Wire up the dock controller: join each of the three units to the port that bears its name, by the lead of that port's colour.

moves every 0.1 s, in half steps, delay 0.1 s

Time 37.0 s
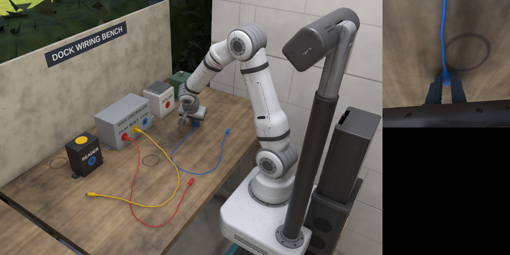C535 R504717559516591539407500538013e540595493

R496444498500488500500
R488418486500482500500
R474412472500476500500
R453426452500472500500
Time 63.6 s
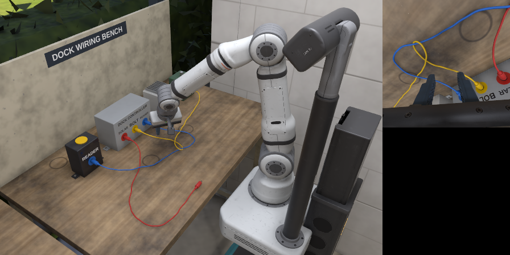C535 R472696514489591541404500474038e551588471

R557504396499562498500
R557504396499560498500
R557504396499558498500
R557506396497554499500
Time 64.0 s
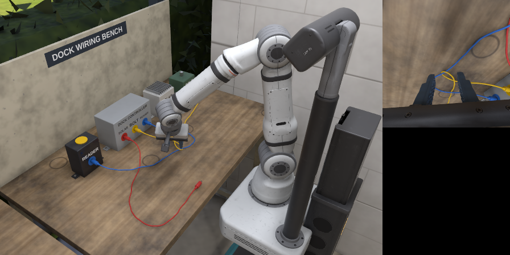C535 R484696493507590542401500516038e554587466

R557508396497548499500
R555516400496540498500
R551522407496530498500
R538528428
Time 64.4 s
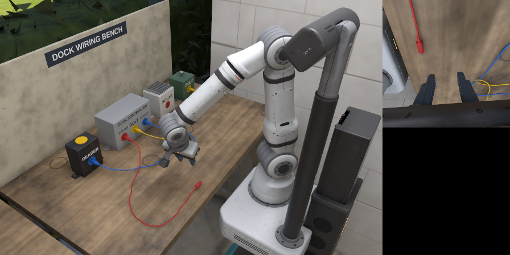C535 R495698472520590538412499548038e555587463

R528528449499506498500
R515520473
R504508488
hold
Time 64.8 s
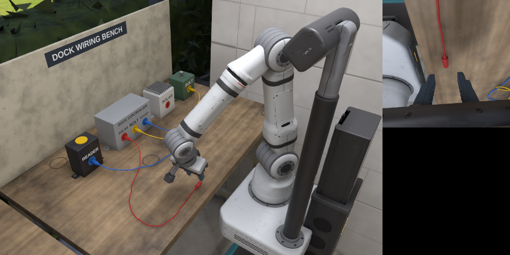C535 R501703461523590537416499554038e554587461

hold
R503518508
R509538516
R512552521
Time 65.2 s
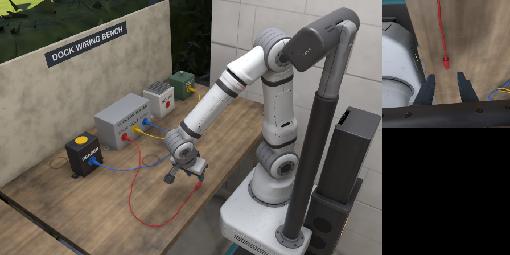C535 R501704461523590536416500554038e553588461

R511556517
R507548510
R503536505
R501518502
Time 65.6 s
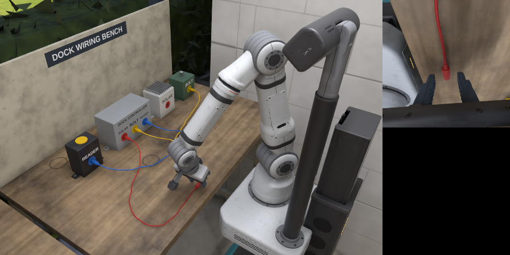C535 R504715465524590536416500554038e546589459

hold
R500500500
R500500500498500501462
hold
hold
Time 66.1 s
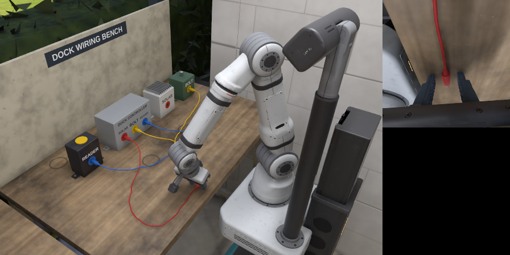C535 R504717465523591535416500554038e544590459

hold
hold
hold
hold
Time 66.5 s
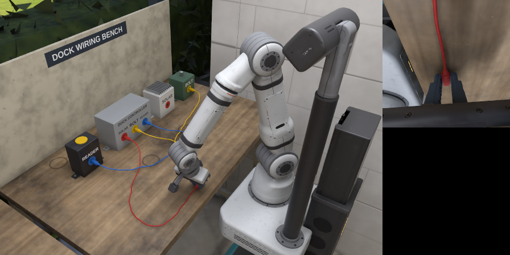C535 R504717465523591535416500554014e544589459

hold
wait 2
R498470501500494500500
R499440506500486500500
R499416523500476500500
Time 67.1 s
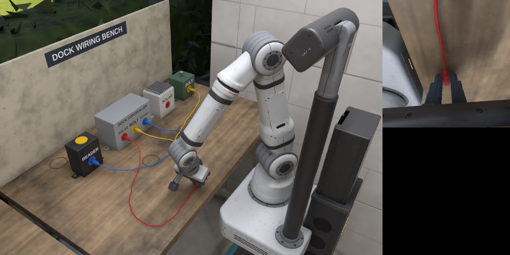C535 R503713465522591536414500552013e546589459

R493410546500468500500
R486428575500462500500
R484454601502460499500
R481480614503456501500
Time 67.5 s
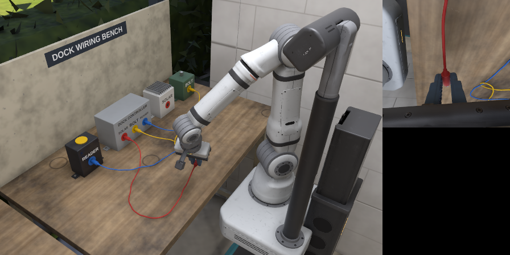C535 R502698476513591539405500530013e564586465

R479494618503454501500
R482500619503452501500
R479500618501450502500
R479500618501448502500
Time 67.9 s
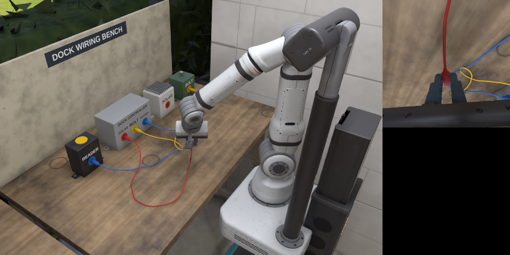C535 R498696500500591541400501498013e571586466

R479500618503448501500
R481500617503450501500
R480502616500450500500
R481500617500452500500
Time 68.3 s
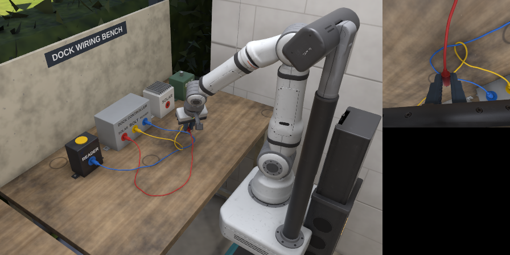C535 R494696524485591538407500462013e569586466

R479500618503454501500
R479500618503456501500
R481502617503458501500
R478506617500462500500
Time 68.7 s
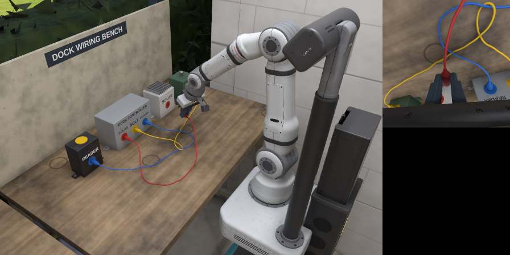C535 R490696548474592531425500434013e560587475

R476512613502466499500
R469526604503474501500
R463540588503482501500
R464546564500490500500
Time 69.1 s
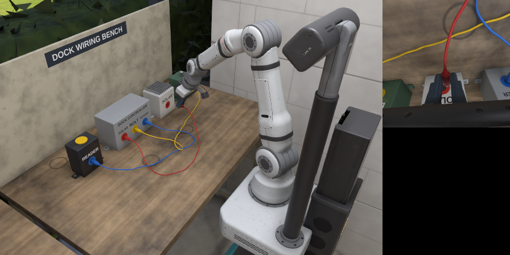C535 R484700570468591524441500420013e550592492

R468542539500496500500
R482524517
hold
hold
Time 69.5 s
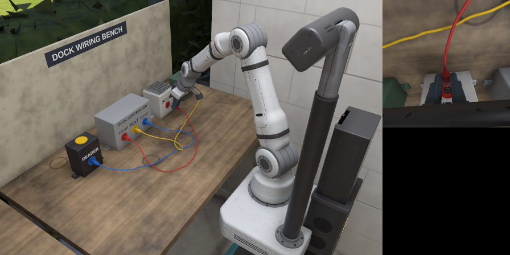C535 R479706578467591523443500418013e542597503

hold
R495502503
R488504508
R487504509
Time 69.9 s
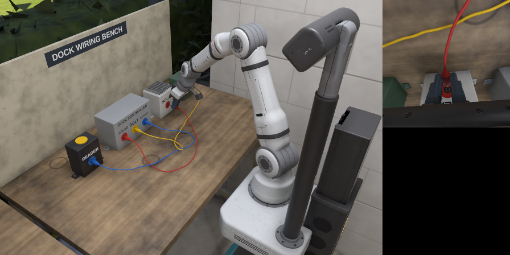C535 R479707578467591523443500418013e542597503

R487502509
R488500508
R488500508
R488500508
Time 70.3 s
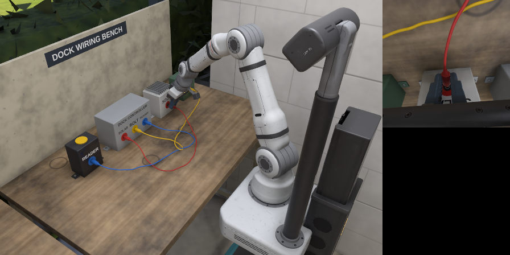C535 R476707580467591523443500418013e540599505

R488498508
R485498510
R483500511
R482500512
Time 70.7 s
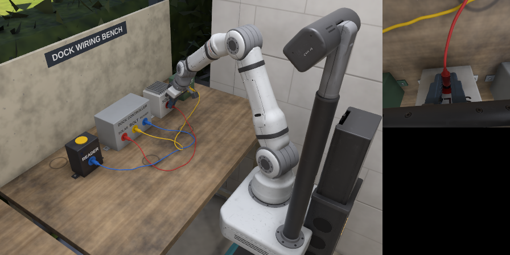C535 R475707581468592522443500418013e539600506

R480500514
R483500511
hold
hold
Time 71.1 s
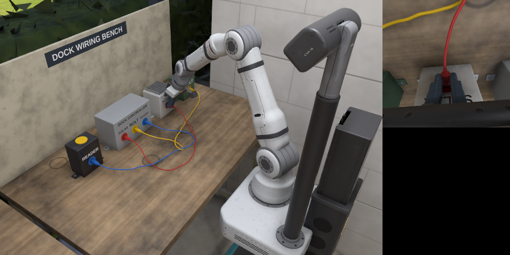C535 R474707581468592522443500418013e538600507

R490500507
R495500503
R500500500
R502500499502500503500
R503500498
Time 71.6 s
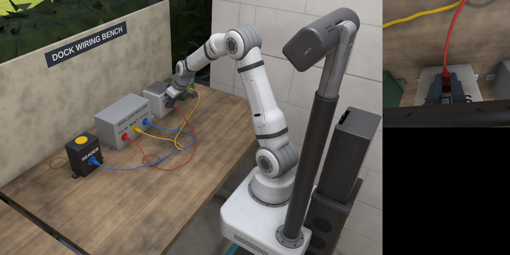C535 R474707581467592523443500418013e539600507

hold
hold
R502498499499500498519
R500498500
hold
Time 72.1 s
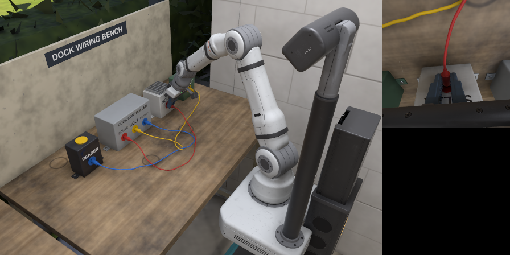C535 R474707581466591523443500418013e539600507

hold
R500500500
hold
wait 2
R508476494
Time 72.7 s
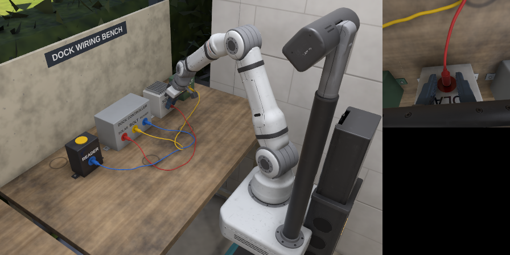C535 R474707581467592523443500418032e539600507

R518452488501500502505
R531428479
R541418472500500500524
R548414467500500500500
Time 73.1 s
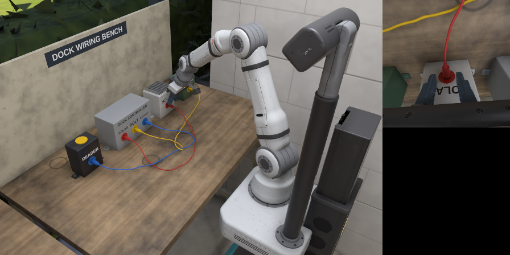C535 R477699579466591524443500418037e544596501

R553416464501500502528
R554422463
R551428465500500500516
R541444472
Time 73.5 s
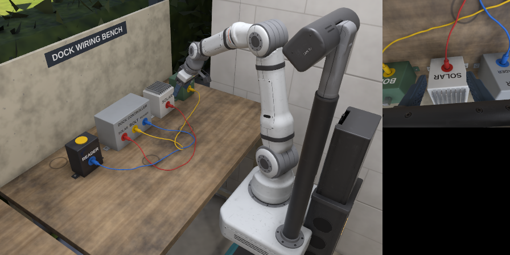C535 R487681572465591524443500418073e555589487

R530458480
R517478489
hold
R500500500
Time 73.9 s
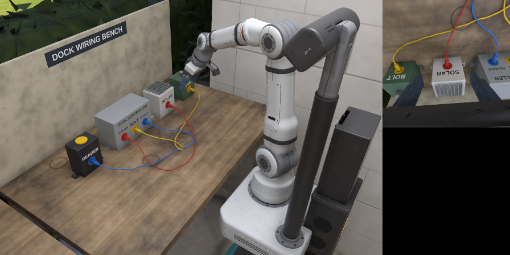C535 R494672567466591524443500418080e561587479

hold
hold
hold
hold
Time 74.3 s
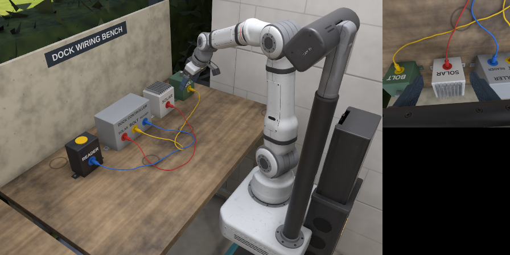C535 R494672567466591524443500418080e561587479

hold
hold
hold
hold
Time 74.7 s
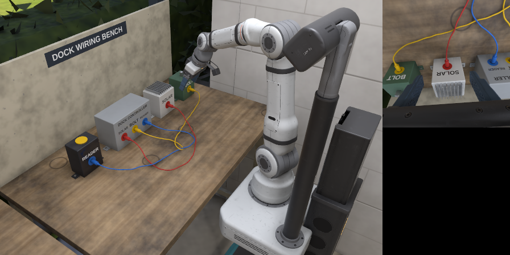C535 R494672567466591524443500418080e561587479

hold
hold
hold
hold
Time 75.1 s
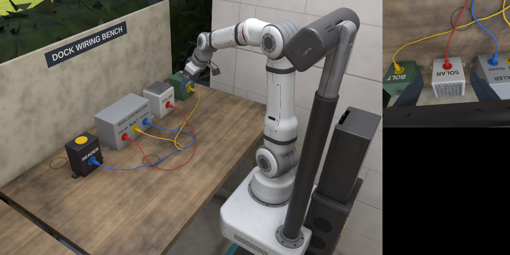C535 R494672567466591524443500418080e561587479

done
